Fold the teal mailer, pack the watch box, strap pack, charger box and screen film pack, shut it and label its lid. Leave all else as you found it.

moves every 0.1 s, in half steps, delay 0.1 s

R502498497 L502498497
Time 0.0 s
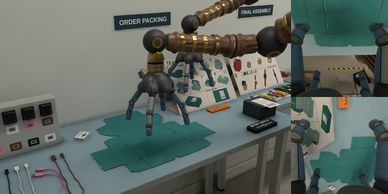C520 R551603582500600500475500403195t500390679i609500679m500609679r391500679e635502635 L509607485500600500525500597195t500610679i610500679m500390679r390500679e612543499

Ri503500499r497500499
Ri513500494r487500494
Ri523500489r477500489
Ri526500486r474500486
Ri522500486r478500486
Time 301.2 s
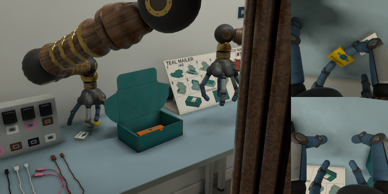C520 R582611545500600500401500514095t500443678i558500678m499557678r443500679e684554535 L434641547500600500490500400043t500533663i627500671m500471664r373500671e424547443

L474498451508514498500t500495498i501500500m500508496r499500500e472500443
L472498448508516498500i494500503m500508495r506500503
L475498447508516498500i492500505r508500505
L477498451511516497500i492500504m500509495r508500505
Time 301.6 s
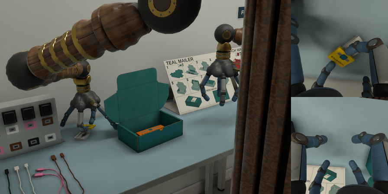C520 R581611545500600500401500514095t500443678i558500678m499557678r443500679e684555535 L429641537501600506479506402043t500533663i628500671m500470664r372500671e418547428

L482500463508514498500i492500504r508500504
L486500472505510498500i493500503
L494502485
L498506495
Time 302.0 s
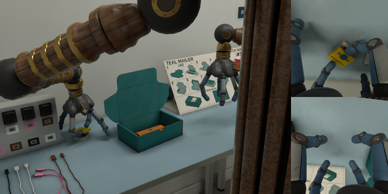C520 R581611545500600500401500514095t500443678i558500678m499557678r443500679e684555535 L426641530503599511471512405043t500533663i620500675m500471664r380500675e416548420

L501512498
L499516497
L499512497t500497499i501500500
hold
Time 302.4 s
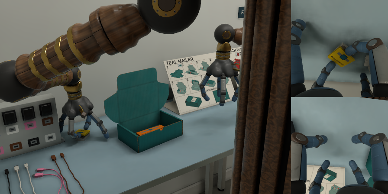C520 R581611545500600500401500514095t500443678i558500678m499557678r443500679e684555536 L425644529504599511471512405043t500533663i618500675m500471664r381500675e417550419

Lm500508495r499500500
Li501500500
hold
Li501500499r499500499
L502498501
Le500494512
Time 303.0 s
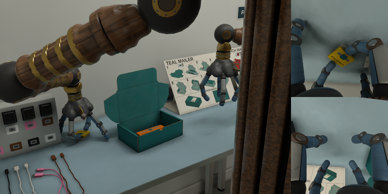C520 R581611545500600500401500514095t500443678i558500678m499557678r443500679e684555536 L425644529504599511471512405043t500533663i620500675m500471664r380500675e417550419

hold
hold
hold
Lt500498499m500504497
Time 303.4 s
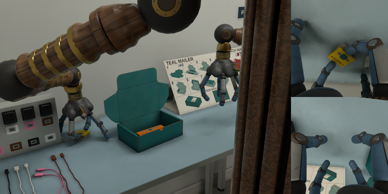C520 R581611545500600500401500514095t500443678i558500678m499557678r443500679e684554535 L425644530504599511471512405043t500533664i621500674m500470664r379500674e417549420

L501498498t500499500m500501500
Lt500501501m500499500
Lm500498500
Lt500502503m500498499
Lt500504505m500497499
Lt500505507i509500495m500493505r491500495
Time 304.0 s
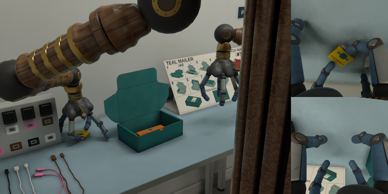C520 R581611545500600500401500514095t500443678i558500678m499557678r443500679e684554535 L425644530504599511471512405047t500535666i621500674m500469664r379500674e417549420

Lt500504504i514500492m500494505r483500490
Lt500506504i516500490r481500488
Lt500506501i513500491r485500489
Lt500508502i511500492r490500492
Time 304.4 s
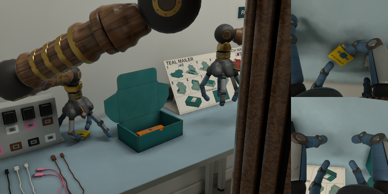C520 R582611545500600500401500514095t500443678i558500678m499557678r443500679e684554535 L425643530503599511471512405053t500535668i635500666m500463668r362500664e417549420

Lt500504498i508500494
Lt500503498i506500495
L501500498t500501498m500500499r498500499
L501494498t500498500
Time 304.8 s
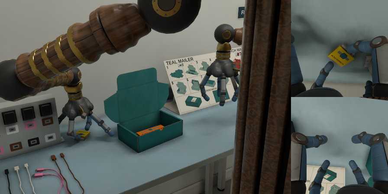C520 R581611545500600500401500514095t500443678i558500678m499557678r443500679e684554535 L425644530504599511471512405057t500539666i644500659m500462668r355500658e417549420

L501490498t500498502
L501486498
L498482499t500500502
L496478503495500502500r498500498
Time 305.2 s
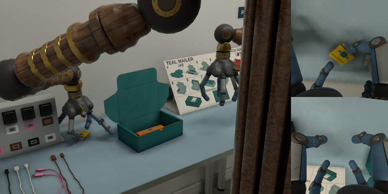C520 R581611545500600500401500514095t500443678i558500678m499557678r443500679e684554535 L425642530504599511471512405055t500537667i646500658m500463668r356500659e416549420

L494474506483500506500
L495476509478500506500
L498486503486498504500r497500497
hold
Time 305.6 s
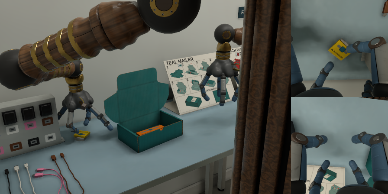C520 R581611545500600500401500514095t500443678i558500678m499557678r443500679e684554535 L424637531501600501470501404056t500538668i646500658m500463668r356500660e417544428

L500498496
hold
Lt500502503i502500498m500500501r498500498
Li495500505r501500501
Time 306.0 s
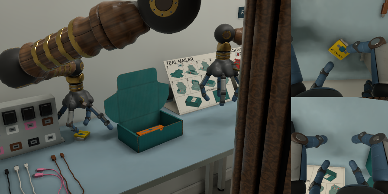C520 R581611545500600500401500514095t500443678i558500678m499557678r443500679e684554535 L424637531500600500471500404056t500538669i646500657m500463668r356500660e417543429

Lt500502503i495500505r505500505
Lt500503503m500500501r505500505
Lt500503503i495500505r506500504
Lt500503503i494500504m500499501r506500504
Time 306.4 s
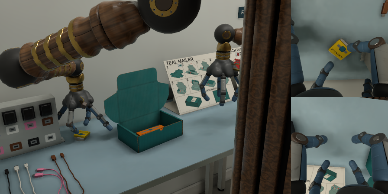C520 R581611545500600500401500514095t500443678i558500678m499557678r443500679e684554535 L424637531500600500471500404060t500542673i641500662m500462669r361500664e417543429

Lt500504503i494500504m500499501r506500504
Lt500504503i494500504m500499501r506500504
Lt500504503i494500504m500499501r506500504
Lt500504503i494500504r506500504
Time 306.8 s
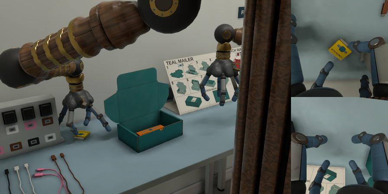C520 R581611545500600500401500514095t500443678i558500678m499557678r443500679e684554535 L424637531500600500471500404065t500546677i634500667m500461670r374500673e417543429

Li494500504m500499502r506500503
Li494500504r506500503
Li494500504m500499501r506500503
Li495500503m500498502r498500499
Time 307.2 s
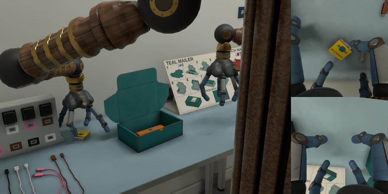C520 R581611545500600500401500514095t500443678i558500678m499557678r443500679e684554535 L424637531500600500471500404070t500550679i627500672m500460672r382500677e417543429

Li495500503r498500499
Li494500503r506500503
Li494500503m500498502r506500503
Li494500503r506500503
Li494500503m500498502r507500503
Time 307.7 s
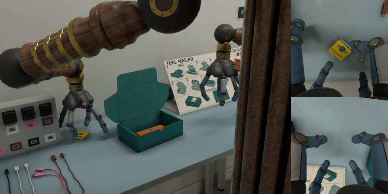C520 R581611545500600500401500514095t500443678i558500678m499557678r443500679e684554535 L424637531500600500471500404072t500550679i620500676m500458674r386500679e417543429

Li494500503m500498501r507500503
Li494500503m500498501r507500503
Li493500503m500498501r507500503
Li493500503m500498501r507500502
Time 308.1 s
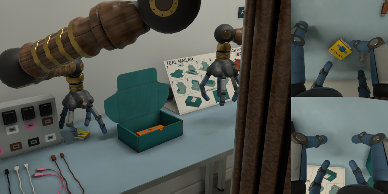C520 R581611545500600500401500514095t500443678i558500678m499557678r443500679e684554535 L424637531500600500471500404075t500550679i613500679m500455676r393500683e417543429

Li493500502m500498501r507500502
Li493500502m500498501r506500502
Li493500502m500498501r507500502
Li494500502
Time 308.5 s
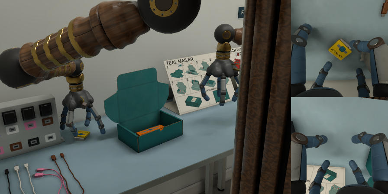C520 R581611545500600500401500514095t500443678i558500678m499557678r443500679e684554535 L424637531500600500471500404077t500550679i604500682m500453677r401500685e417543429

Li494500502m500499501
L501500498i494500502m500499501r503500501
L501502498i494500502m500499501r503500501
Li494500502m500499501
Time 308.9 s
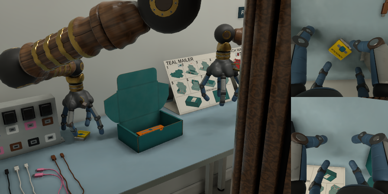C520 R581611545500600500401500514095t500443678i558500678m499557678r443500679e684554535 L424637531500600500471500404079t500550679i598500684m500452678r407500687e417543429

L499502497i494500501r501500500
L499502497i494500501
L501504498i494500501
L501504498i494500501r501500500
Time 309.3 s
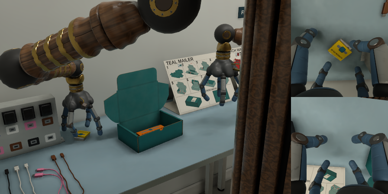C520 R581611545500600500401500514095t500443678i558500678m499557678r443500679e684554535 L424638531500600500471500404080t500550679i590500686m500450679r409500687e417544429

L501504498i494500501
L501504498i494500501r502500500
L501504498i494500501
L501504498i494500501r502500500
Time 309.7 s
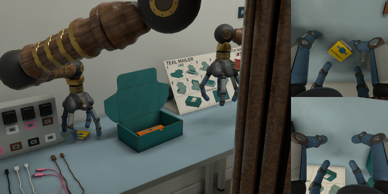C520 R581611545500600500401500514095t500443678i558500678m499557678r443500679e684554535 L424639531500600500471500404080t500550679i584500687m500450679r410500687e417544429

L501504498i494500501r503500500
L501506498i495500500
L499506497r503500500
L499506497i498500500r503500500
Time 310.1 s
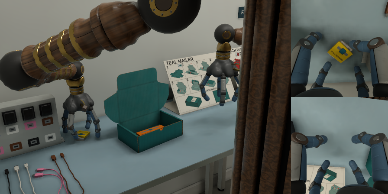C520 R581611545500600500401500514095t500443678i558500678m499557678r443500679e684554535 L424641531500600500471500404080t500550679i577500688m500450679r414500688e418545429

L501506498i497500500r504500500
L501506498r504500500
L501508498r504500500e503498511
L501510498i498500500r504500500
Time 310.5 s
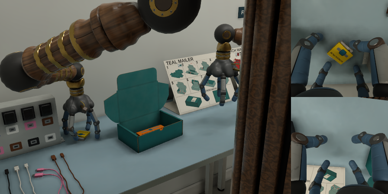C520 R581611545500600500401500514095t500443678i558500678m499557678r443500679e684554535 L424642531500600500471500404080t500550679i573500688m500450679r418500688e418546429

L501512498
L501514498i499500500r504500500
Lr503500500
Li498499500
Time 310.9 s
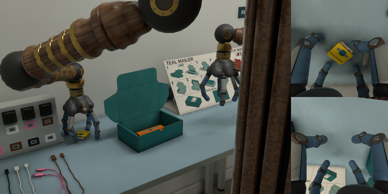C520 R582611545500600500401500514095t500443678i558500678m499557678r443500679e684554535 L424643531501600500471500404080t500550679i574501688m500450679r420500687e418545430

hold
Li498499500
L502510497
L502504497
L503498495
L505492496
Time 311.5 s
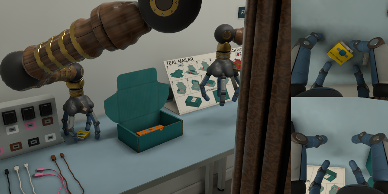C520 R581611545500600500401500514095t500443678i558500678m499557678r443500679e684554535 L424643531500600500471500404080t500550679i574500687m500450679r420500687e418546430

L504488497
hold
Lr501500500
hold
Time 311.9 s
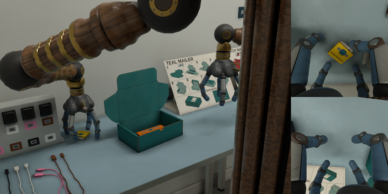C520 R581611545500600500401500514095t500443678i558500678m499557678r443500679e684554535 L424642531500600500471500404080t500550679i573500688m500450679r422500687e418545429

hold
Li496500499r502500499
Li493500499r511500499
Li493500499r511500499
Li493500498r511500499
Li493500498r509500498
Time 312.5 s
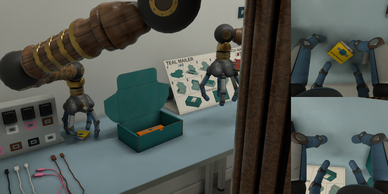C520 R581611545500600500401500514095t500443678i558500678m499557678r443500679e684554535 L424642531500600500471500404080t500550679i566500687m500450679r433500686e418545429

Li493500498r508500498
Li493500498r507500498
Li493500498r507500498
Li494500497r507500497
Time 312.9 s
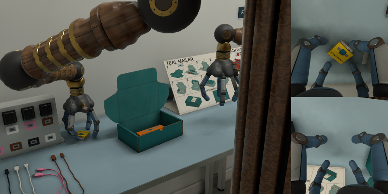C520 R581611545500600500401500514095t500443678i558500678m499557678r443500679e684554535 L424642531500600500471500404080t500550679i557500684m500450679r442500684e418545429

Li495500497r506500497
Li495500497r506500497
Li495500497r505500497
Li498500499r502500499
L499504497i498500499r502500499
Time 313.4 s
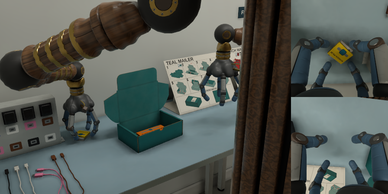C520 R581611545500600500401500514095t500443678i558500678m499557678r443500679e684554535 L424642531500600500471500404080t500550679i549500680m500450679r451500680e418545429

L499510497
L501512498
L502512497
hold
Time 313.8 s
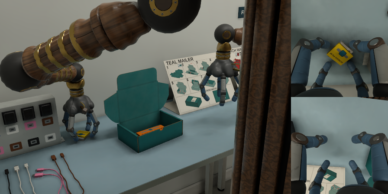C520 R581611545500600500401500514095t500443678i558500678m499557678r443500679e684554535 L424644531500600500471500404080t500550679i548500679m500450679r452500679e418546430

hold
hold
Lt500497501i497500501m500502501r503500501
hold
Lt500497501i497500500m500502501r503500500
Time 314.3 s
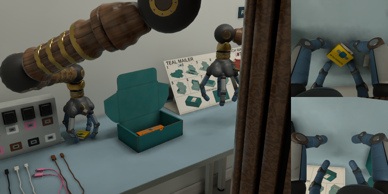C520 R581611545500600500401500514095t500443678i558500678m499557678r443500679e684554535 L424645530500600500471500404078t500548680i547500680m500451679r454500680e418547429

Lt500497501i496500499m500502501r504500499
Lt500497501i495500499m500502501r505500499
Lt500497501m500502501
Lt500495500i497500500m500502501r503500500
Lt500495500
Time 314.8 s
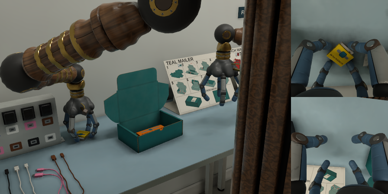C520 R581611545500600500401500514095t500443678i558500678m499557678r443500679e684554535 L424644531500600500471500404072t500544681i541500679m500453681r459500679e418547429

L499502497t500495500m499502501
Lt500494499m499502501
L499502497t500493498
Lt500493498m500501500
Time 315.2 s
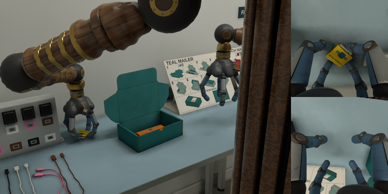C520 R582611545500600500401500514095t500443678i558500678m499557678r443500679e684554535 L424644531500600500471501404065t500538681i540500679m500454682r460500679e418547429

Lt500494499
Lt500494499
Lt500494499m499501500
Lt500493498
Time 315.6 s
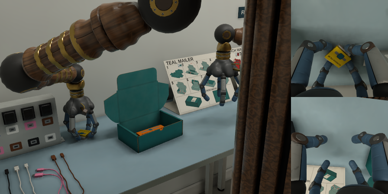C520 R581611545500600500401500514095t500443678i558500678m499557678r443500679e684554535 L424644531500600501471501404059t500532680i540500679m501453682r460500679e418547429

L501500498t500492497
L501496498t500492496
L501488498t500494497
L501480498t500497497
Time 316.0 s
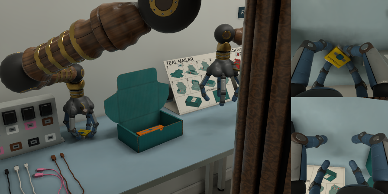C520 R581611545500600500401500514095t500443678i558500678m499557678r443500679e684554535 L424643530500600500471500404058t500527678i540500679m500450683r460500679e418546429

L499472497t500500499
L499470497t500503500
L501478498t500505502m500504499
L501492498
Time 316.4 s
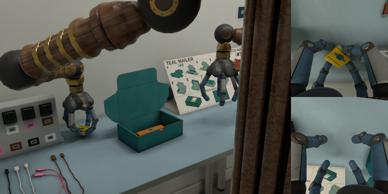C520 R581611545500600500401500514095t500443678i558500678m499557678r443500679e684554535 L424638530500600500471500404059t500530678i540500679m500451683r460500679e417544429

hold
Lt500495500
L501494498e499492506
L504474493e493482501
